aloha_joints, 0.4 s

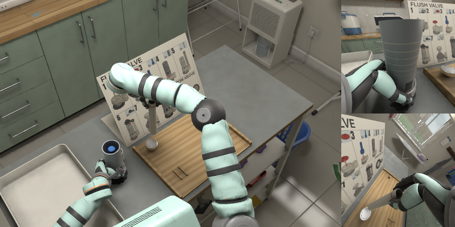R joints 134 54 -123 64 -128 134 -108, 593 -340 239, 0 -1 -100, -19 -98 1, 20, tips 13 23 104, 20 55 105, 5 55 105. L joints 76 18 -56 89 47 -73 124, 574 -153 48, 7 -68 -73, -99 -10 0, 63, tips 13 -1 105, 18 -77 105, 3 -77 105. Torso joints 181. Base. Camera -89 132 1129, 51 -42 -75, -63 -78 0
[1.329, 0.321, -0.986, 1.549, 0.824, -1.266, 2.161, 0.78, 0.013, -0.001, 0.105, 0.018, -0.077, 0.105, 0.003, -0.077, 0.105, 2.347, 0.943, -2.139, 1.125, -2.237, 2.343, -1.887, 0.24, 0.013, 0.023, 0.104, 0.020, 0.055, 0.105, 0.005, 0.055, 0.105, 0.181, 0.000, 0.000, 0.000]

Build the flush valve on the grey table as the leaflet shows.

[1.329, 0.321, -0.985, 1.550, 0.825, -1.266, 2.161, 0.59, 0.014, -0.023, 0.104, 0.017, -0.063, 0.105, 0.004, -0.070, 0.105, 2.360, 0.655, -2.165, 0.902, -2.163, 2.469, -1.945, 0.06, 0.014, 0.033, 0.102, 0.019, 0.051, 0.104, 0.005, 0.051, 0.104, 0.181, 0.000, 0.000, 0.000]
